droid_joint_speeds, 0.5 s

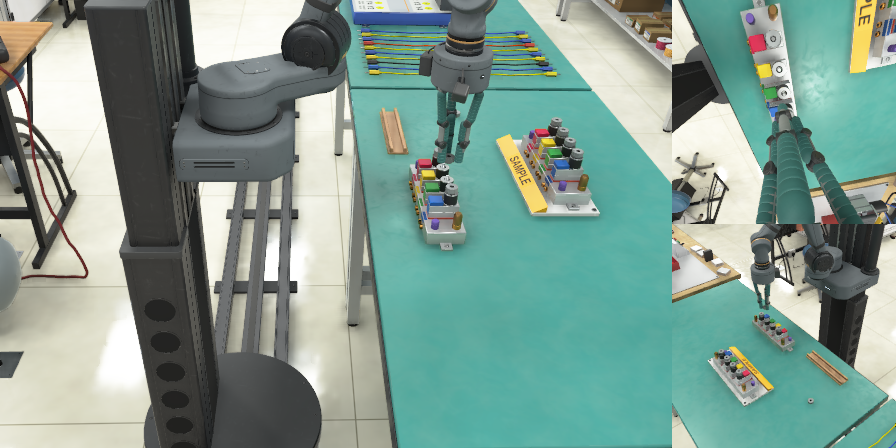R joints -28 46 10 131 -12 45 -150, 444 -8 151, 0 -1 -100, 86 51 0, 21. Torso joints 801. Base. Camera 165 -1079 759, 5 81 -58, 100 -5 3

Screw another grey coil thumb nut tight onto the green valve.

[-0.15, 0.08, 0.22, 0.05, 0.11, -0.33, -0.26, 0.87, -0.001, 0.000, 0.000, 0.000]
